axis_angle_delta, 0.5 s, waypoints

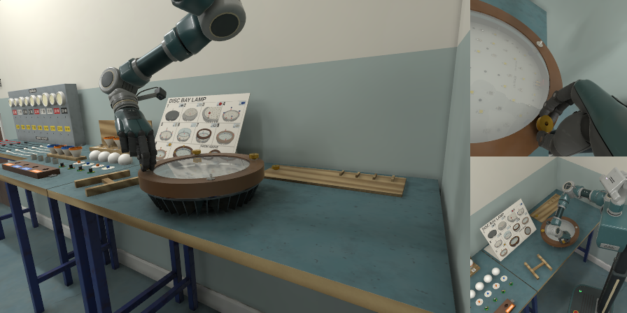R 333 -125 103, 0 0 -100, -70 -72 0, 18, tips 14 30 124, 24 63 126, 6 64 125, -9 40 59, -21 40 54. Base. Camera -259 -481 249, 96 21 -21, 21 -98 -5

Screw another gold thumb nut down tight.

position: 0.0 -0.1 -0.2; rotation: -0.01 0.00 -1.00 66.0; gripper: 0.3; thumb: 0.2 1.0 -0.3; index: -0.1 -0.6 -0.2; middle: 0.0 -0.6 -0.2; ring: -0.1 0.2 -0.2; little: 0.0 0.2 -0.3
base: 0.0 0.0 0.0
